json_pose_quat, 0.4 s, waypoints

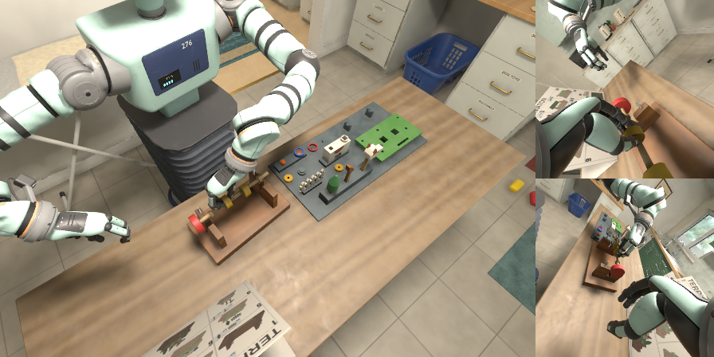R 407 -379 187, 0 1 -100, 61 79 1, 32, tips 13 17 105, 20 62 105, 5 62 106. L 472 -153 143, 0 1 -100, 5 100 1, 10, tips 13 -27 105, 19 -50 106, 5 -51 105. Base. Camera 767 -285 699, -40 37 -84, 69 73 -1
{"right": {"position": [0.407, -0.379, 0.187], "rotation": [0.002, -0.322, -0.947, -0.004], "gripper": 0.032, "thumb": [0.013, 0.017, 0.105], "index": [0.020, 0.062, 0.105], "middle": [0.005, 0.062, 0.106]}, "left": {"position": [0.472, -0.153, 0.143], "rotation": [0.001, 0.027, 1.000, 0.005], "gripper": 0.010, "thumb": [0.013, -0.027, 0.105], "index": [0.019, -0.050, 0.106], "middle": [0.005, -0.051, 0.105]}, "base": [0.000, 0.000, 0.000]}

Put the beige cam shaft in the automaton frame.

{"right": {"position": [0.407, -0.378, 0.187], "thumb": [0.012, 0.016, 0.104], "index": [0.021, 0.062, 0.106]}, "left": {"position": [0.472, -0.158, 0.125], "rotation": [0.004, 0.026, 1.000, 0.000], "gripper": 0.000, "thumb": [0.015, -0.048, 0.097], "index": [0.018, -0.038, 0.101], "middle": [0.004, -0.043, 0.101]}}
